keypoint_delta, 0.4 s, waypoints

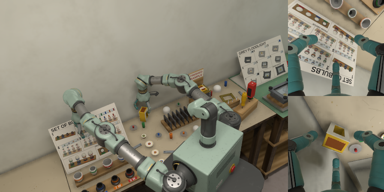R -139 1229 1381, -4 100 8, -46 5 -88, 84, tips 0 -50 146, 43 25 147, -43 25 147. L -449 1046 1036, 0 100 0, -5 0 -100, 84, tips 0 50 147, 43 -25 146, -43 -25 146. Base. Camera 1344, -7 63 77, 99 12 0

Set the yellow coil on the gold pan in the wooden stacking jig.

R489533506503500504499500496t500500500i500500500m500500500 L500500500499500495500500504i499500500m501500500 B500500500
